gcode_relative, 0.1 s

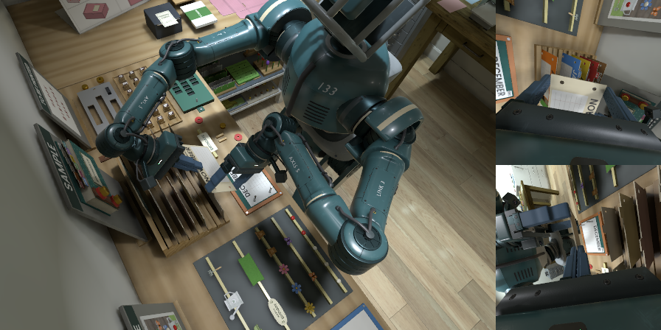R 453 8 232, -69 35 -63, 67 -1 -74, 0. L 413 80 208, 67 -1 -74, 74 -1 67, 100. Base. Camera 609 367 936, -33 -37 -87, -83 55 9

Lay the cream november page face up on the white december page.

T1 G91 G1 X0.0 Y-0.1 Z-0.5 A0.0 B0.0 C0.0 S16.2
T2 G91 G1 X0.0 Y0.0 Z0.0 A0.0 B0.0 C0.0 S95.6
